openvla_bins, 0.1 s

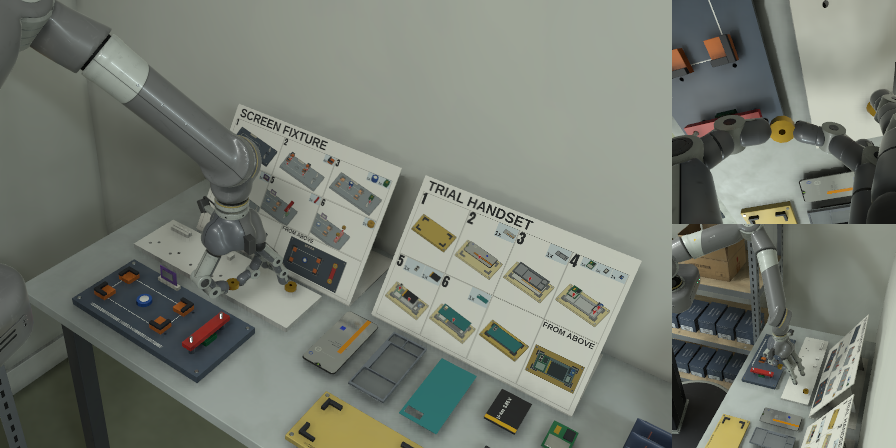R -195 118 1330, -7 81 59, 77 -33 54, 20, tips 0 -24 158, 30 95 176, 0 19 160, -30 95 176. Base. Camera 964, 8 -81 -58

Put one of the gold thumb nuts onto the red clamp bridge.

125 133 123 130 108 115 8 128 128 128 128 128 128 128 128 128 128 128 128 128 128 128
